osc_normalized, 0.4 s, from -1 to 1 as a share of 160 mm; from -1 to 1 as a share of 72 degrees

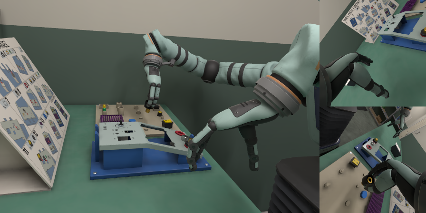R 579 -291 81, 16 -8 -98, -2 100 -9, 24, tips 13 21 104, 20 58 105, 5 58 105. L 503 132 104, 0 0 -100, -99 15 0, 81, tips 13 10 103, 17 -88 105, 3 -88 105. Base. Camera 661 447 294, -15 -94 -29, -99 13 7

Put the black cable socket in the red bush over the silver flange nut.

[-0.127, 0.215, 0.012, -0.029, -0.011, 0.224, 0.76, 0.000, 0.000, 0.000, 0.000, 0.000, 0.000, 0.000, 0.000, 0.000, 0.000, 0.000, 0.000, 0.000, 0.000, 0.000, -1.00, 0.000, 0.000, 0.000, 0.000, 0.000, 0.000, 0.000, 0.000, 0.000, 0.000, 0.000, 0.000]
